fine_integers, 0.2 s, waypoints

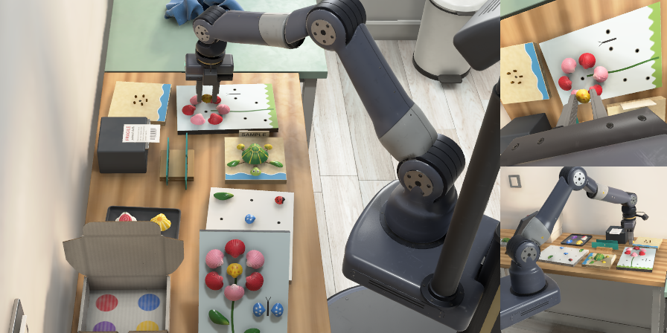R 643 -46 885, 8 -2 -100, -81 -59 -5, 26. Camera -189 1253 2230, 33 -61 -72, -86 -51 4
64294,-4625,88503,-27807,14170,-1222,2567

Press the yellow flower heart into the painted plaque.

65433,-5924,86408,-28092,14310,-377,1597
